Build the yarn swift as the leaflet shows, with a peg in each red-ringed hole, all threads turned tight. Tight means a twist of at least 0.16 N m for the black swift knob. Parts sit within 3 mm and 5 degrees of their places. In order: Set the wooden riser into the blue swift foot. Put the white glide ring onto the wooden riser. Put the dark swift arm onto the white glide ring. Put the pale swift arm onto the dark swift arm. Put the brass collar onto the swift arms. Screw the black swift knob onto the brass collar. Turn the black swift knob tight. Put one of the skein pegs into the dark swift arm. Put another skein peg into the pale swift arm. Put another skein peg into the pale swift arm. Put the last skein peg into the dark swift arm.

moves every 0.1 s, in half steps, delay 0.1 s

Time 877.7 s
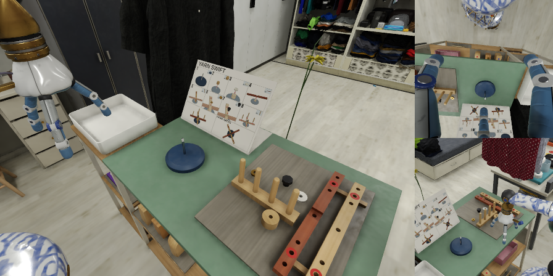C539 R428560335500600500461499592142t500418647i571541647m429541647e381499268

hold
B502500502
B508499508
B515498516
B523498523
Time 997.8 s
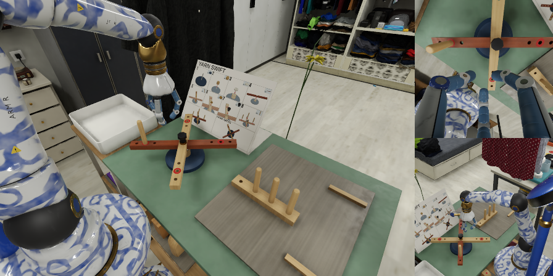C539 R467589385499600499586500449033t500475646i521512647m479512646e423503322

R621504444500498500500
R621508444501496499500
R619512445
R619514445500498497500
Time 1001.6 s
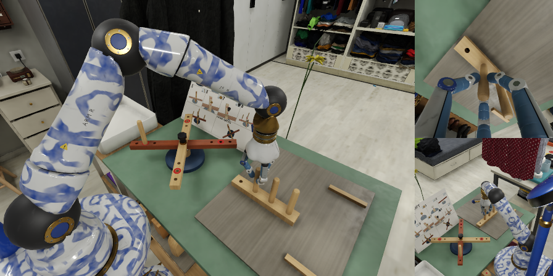C539 R536621352500600499590499455015t500484647i513507648m486508647e463524344

Rt500507497i490494494m511494494
Rt500510495i488493493m513493493
Rm512494494
hold
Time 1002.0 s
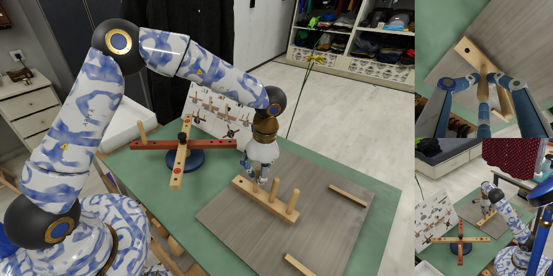C539 R536622352500600499590500455013t500485646i512506646m488507646e463524344

Rt500508496
Rm511493494
hold
R500492500
R500478500
R493462504e484488499
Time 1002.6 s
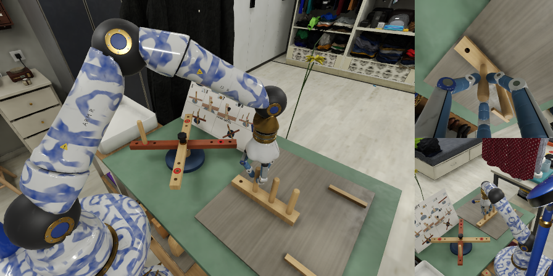C539 R536620353500600500590500455013t500485646i512506646m487507646e462524344

R483450512500498500500e473482496
R461448529500494500500e457472492
R430452549500488500500e439464491
R409458568499484501500e428464492
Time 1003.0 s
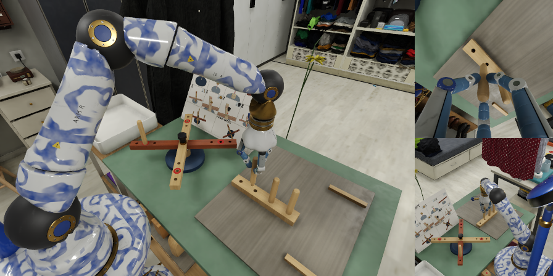C539 R530610357501600500591499458013t500485646i512506646m487507646e453517342

R401462580499484501500e429470490
R401468585500484503500e435478493
R407472588500484503500
R420476584499486501500
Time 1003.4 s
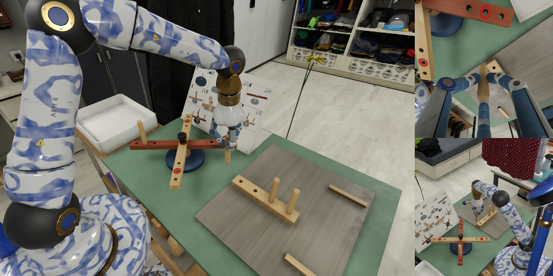C539 R509602374500600500595500470013t500485646i512506646m487507646e439512341

R435480576500490500500
R442484575501490501500
R442484580501488501500
R440484595501486501500
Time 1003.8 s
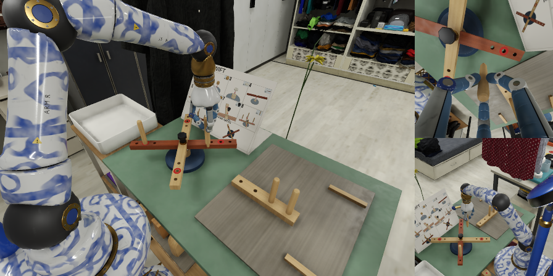C539 R495598391500600500598499478013t500485646i512506646m487507646e433513344

R437484609501486501500
R439486619501484501500
R446490620500484500500i488495493
R457494608501486501500e503560564
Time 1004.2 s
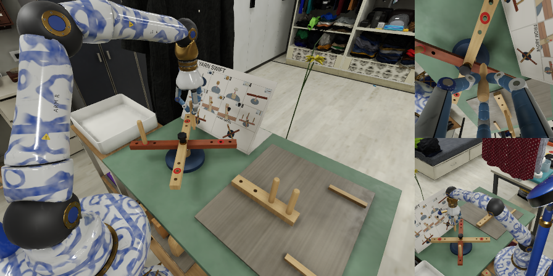C539 R481595415500600499599500490013t500485646i512506646m487507646e431522355

R466500593501486501500
R477506567503488500500
R488510541503492500500
R495508520
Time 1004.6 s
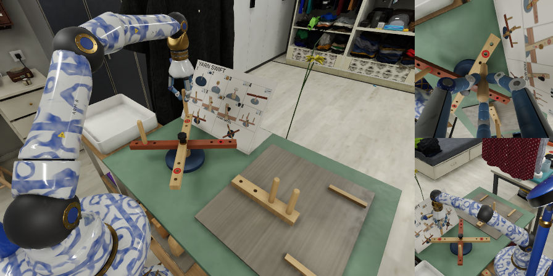C539 R474595433500600499600500499013t500485646i512506646m487507646e433532364

R499504507501498501500
hold
hold
hold
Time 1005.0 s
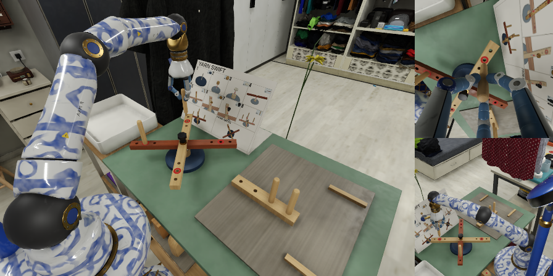C539 R474596435500600500600500500013t500485646i512506646m487507646e433533364

R501514501
R504528504500500503500
R504534504499500504500
R504532501
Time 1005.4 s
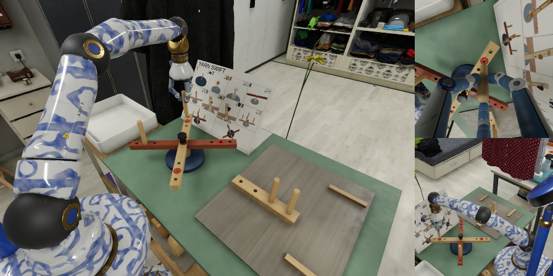C539 R474599435499600500600501500013t500485646i512506646m487507646e434534365

R501530499
R499526499
R500522500
R500518500
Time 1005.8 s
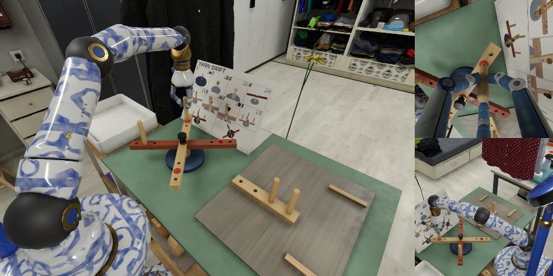C539 R475606435498600499600502500013t500485646i512506646m487507646e434536366

R500510500
hold
hold
Rt500506497i492496496m508494495
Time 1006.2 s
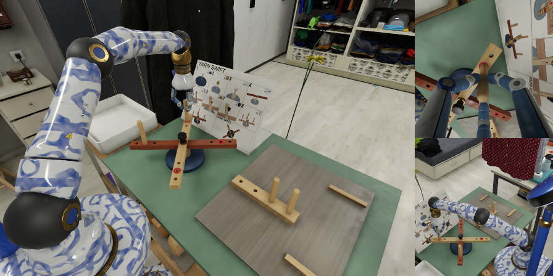C539 R475608435498600499600502500013t500485646i512506646m487507646e434536367

Rt500502499i497499499m503498499
Rt500499500i501500500m499500500
Rt500499500i501501500m499501500
Rt500498500i501501500m499501500
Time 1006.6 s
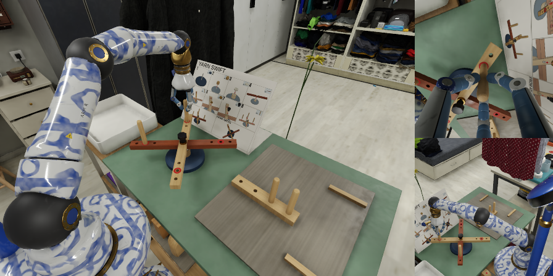C539 R475608435498600499600502500016t500483646i513507646m486508647e434536367

Rt500498500i502501500m498501500
Rt500494500i506504500m495503500
Rt500494500i507504500m494504500
hold
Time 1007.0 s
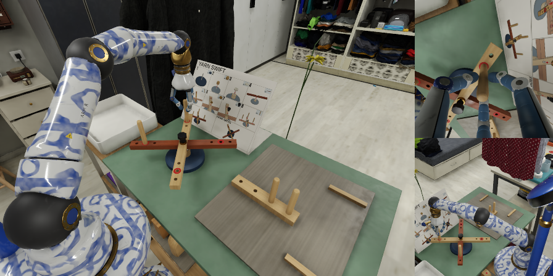C539 R475608435498600499600502500026t500478646i518510646m482510646e434536367

Ri503502500
hold
hold
R500484500
R500466500
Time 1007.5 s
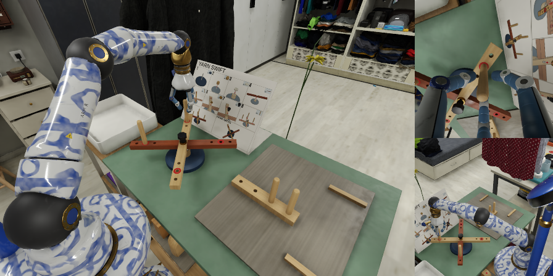C539 R475608435498600499600502500032t500476646i521512646m479512647e434536367

R500446500
R503432497
R515440481500502500500
R530456460499506499500
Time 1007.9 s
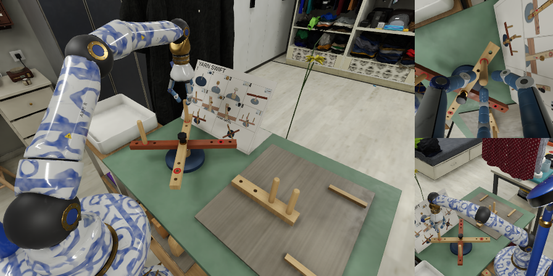C539 R475596435498600500600502500032t500476646i521512646m479512647e436533364

R552472431499510499500
R572486408500512500500
R581496395500512500500e510458457
R584500392499512499500e515466462
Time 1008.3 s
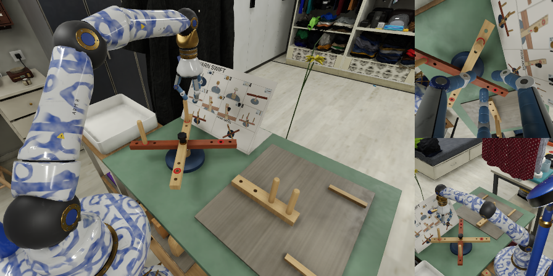C539 R485591422498600500600502494032t500476646i521512646m479512647e437525357

R583504394499510499500e522470463
R584508392499510499500e526476467
R583512394499512499500
R581514392497512500500
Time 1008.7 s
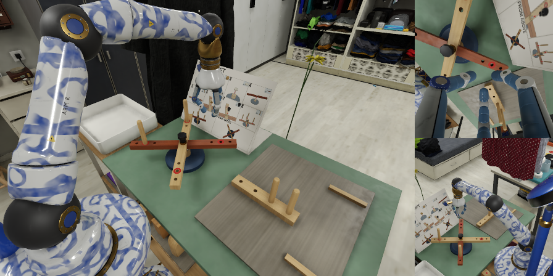C539 R506592395499600500599501485032t500476646i521512646m479512647e443517347

R584514392499510499500
R583516394499510499500
R581518395499512499500
R581520395500512500500
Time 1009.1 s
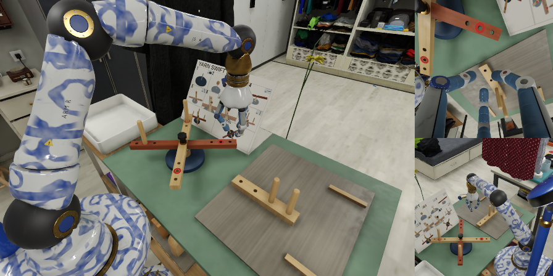C539 R522595375499600500597501477032t500476646i521512646m479512647e450517343

R580524397501512499500e554516488
R574526402500512497500
R562526418499510499500
R550526437499508499500
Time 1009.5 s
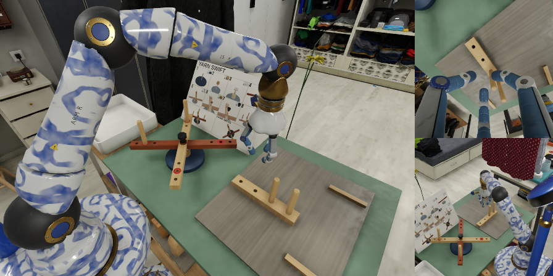C539 R539601353499600500595501469032t500476646i521512646m479512647e461520340

R532524458500506497500
R518518478500504497500
R507508490
hold
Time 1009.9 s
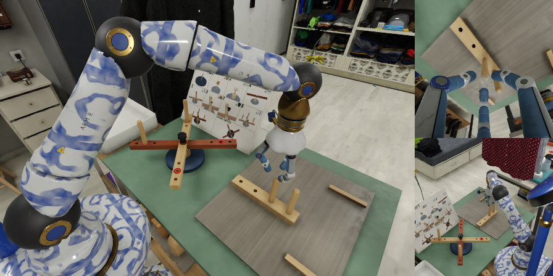C539 R547606343500600500593500464032t500476646i521512646m479512647e468523338

hold
hold
R500510500
R500522500
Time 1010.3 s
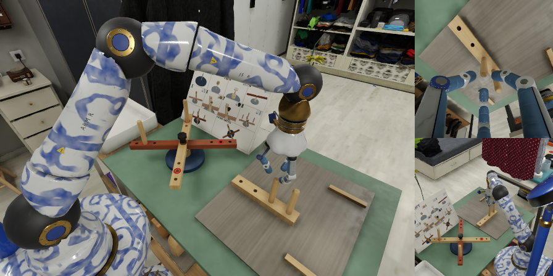C539 R547606342500600500593500464032t500476646i521512646m479512647e468523338

R500538500
R500552500
R500552500
R500546500
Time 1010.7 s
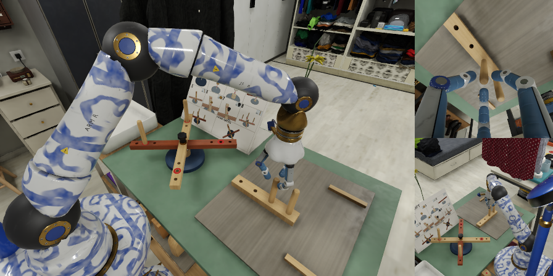C539 R547614343500600500593500464032t500476646i521512646m479512647e470525339

R500532500
R500520500
hold
R500502500
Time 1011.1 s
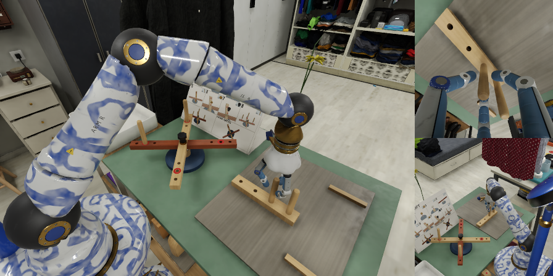C539 R547622342500600500593500464032t500476646i521512646m479512647e472528340

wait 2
Rt500503500i496498500m504497500
hold
Rt500503500m504497500
Rt500503501i496498500m504498500
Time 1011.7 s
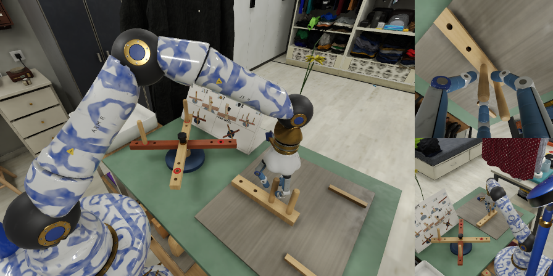C539 R547622343500600500593500464026t500479646i518510646m482510647e472528340

Rt500503501i496498500m504498500
Rt500504500i496498500m504498500
Rt500505500i496498500m505498500
Rt500505500i496498500m505497500
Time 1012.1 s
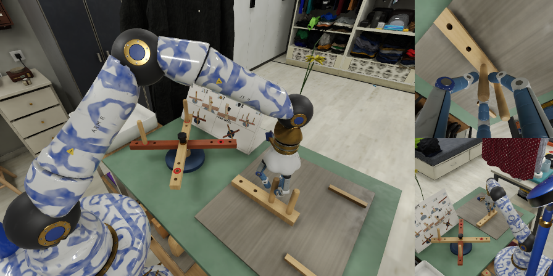C539 R547622343500600500593500464017t500482647i514508646m486508647e472528340

Rt500501500i499499500m501499500
Rt500503498i495496497m506496497
Rt500507496i490494494m510494493
Rt500510495i488493493m513493492
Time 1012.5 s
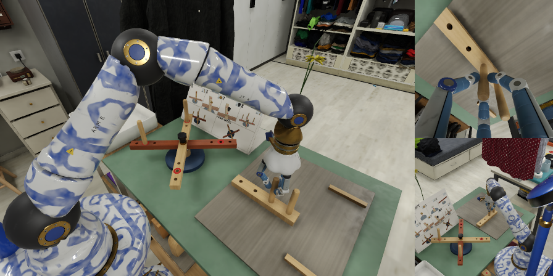C539 R547622343500600500593500464015t500483647i513508647m487507647e472528340

hold
Rm511494494
hold
hold
R500486500
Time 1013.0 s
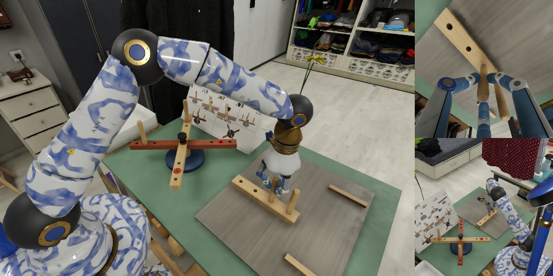C539 R547622343500600500593500464013t500484646i512507646m488507646e472528340

R499470499
R490458502
R477452506500498500500
R447452515500490500500e448462497
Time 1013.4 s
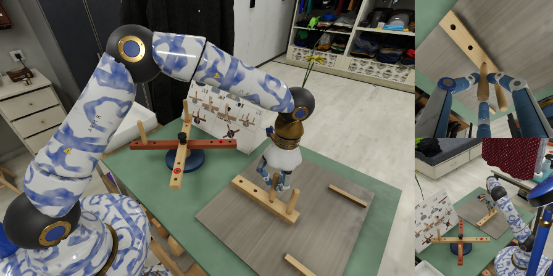C539 R546616343500600500593500464013t500484646i512507646m488507646e470525339

R416454524499484501500
R393458530499484501500
R383460532499484501500
R378464532499484501500
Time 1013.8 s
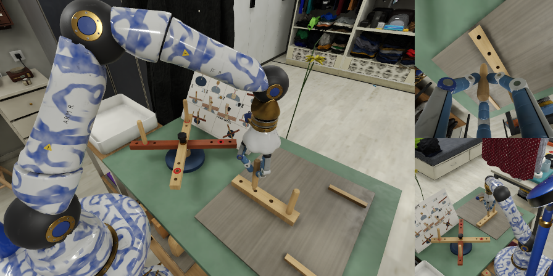C539 R530607347501600500596499473013t500484646i512507646m488507646e454515337

R376468534500484503500
R376470534500484503500
R376474534499482501500
R379478534499482501500
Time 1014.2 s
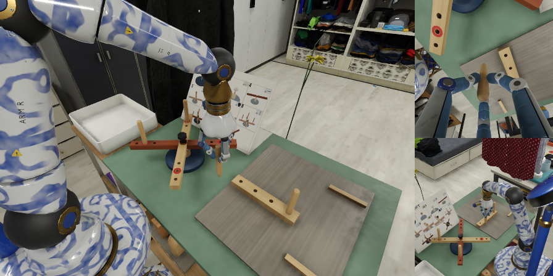C539 R500599355501600500599499486013t500484646i512507646m488507646e434502317

R387480531500484503500
R404488525500486503500
R423494520500488503500
R448500517499490501500
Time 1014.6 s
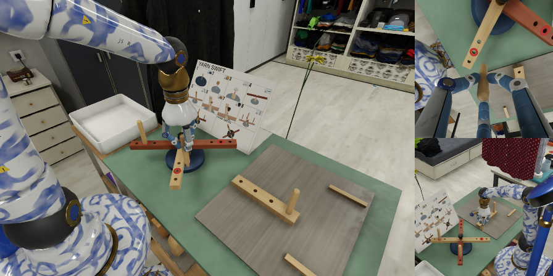C539 R480596361501600500600499497013t500484646i512507646m488507646e431499304

R471506510499494501500
R486506503500496503500
hold
hold
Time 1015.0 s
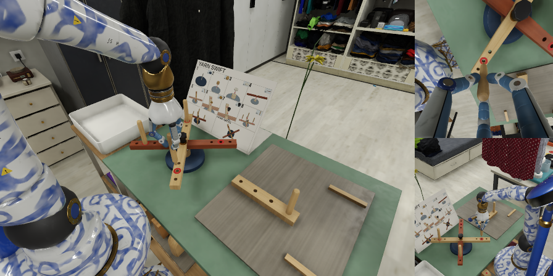C539 R472596363500600500600500502013t500484646i512507646m488507646e431499301

hold
R503512500500500503500
R507526498501500504500
R507532498503500503500
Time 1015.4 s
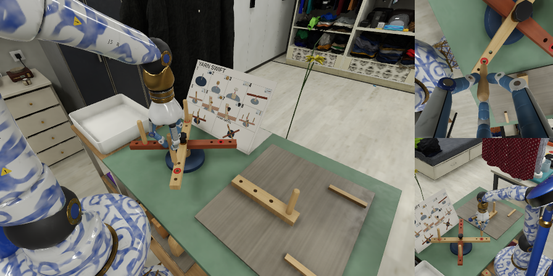C539 R472598363499600500600501502013t500484646i512507646m488507646e431499304

R503532497503500503500
R501528499
R501526499
R500522500m510493494
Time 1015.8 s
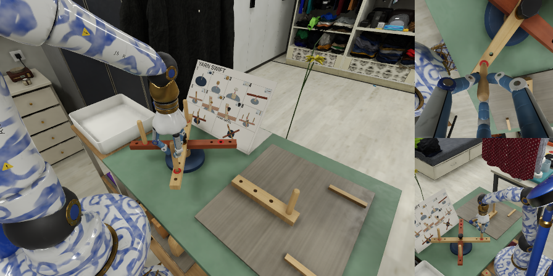C539 R473605363497600502600503502013t500484646i512507646m488507646e431500309

R500518500
R500510500
hold
hold
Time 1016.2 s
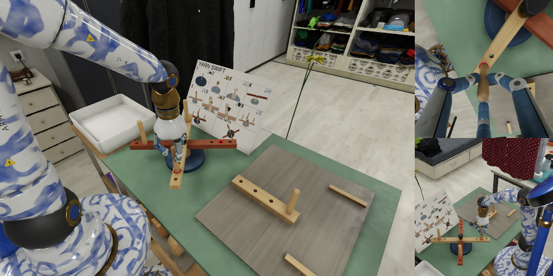C539 R473608363497600502600503502013t500484646i512507646m488506646e430500311

hold
Rt500507497i492495496m508495496
Rt500502499i497498499m503498499
Rt500499500i501500500m499500500
Rt500499500i501501500m499501500
Rt500498500i502501500m499501500
Rt500498500i502501500m498501500
Rt500494500i505503500m494503500
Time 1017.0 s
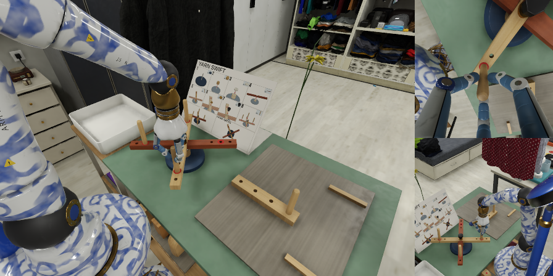C539 R473608362497600502600503502017t500482647i514508646m486508647e430500310

Rt500494500i506504500m493504500
Rm494504500
Ri504502500
hold
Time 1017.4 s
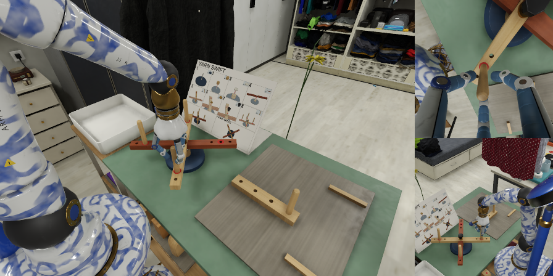C539 R473608362497600502600503502032t500476647i520512646m479512647e430500310

hold
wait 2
R500486500
R500470500
R500450500
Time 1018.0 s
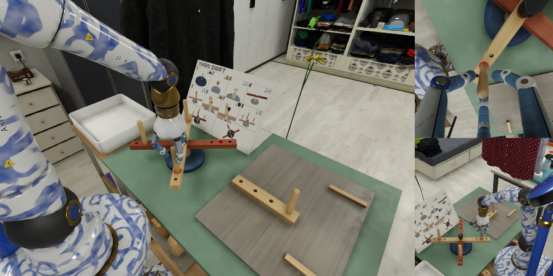C539 R473606363497600502600503502033t500476647i521512646m479512647e430500310

R501438499
R513442496
R532454489
R562470479
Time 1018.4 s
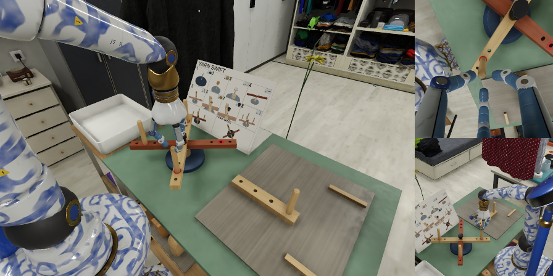C539 R475594362497600502600503503033t500476647i521512646m479512647e431499301

R590482467499500499500
R610490461
R618496458e516516590
R621502458e530524598
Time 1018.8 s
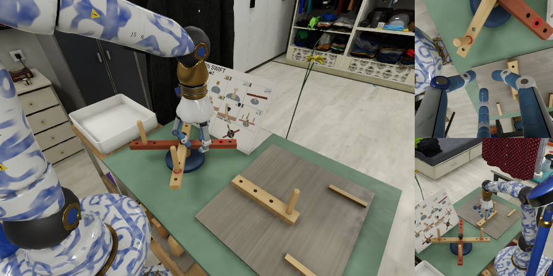C539 R495590355497600502600503503033t500475647i521512646m479512647e433500309

R619506459497500497500
R619510457
R618514458
R618518458500500497500
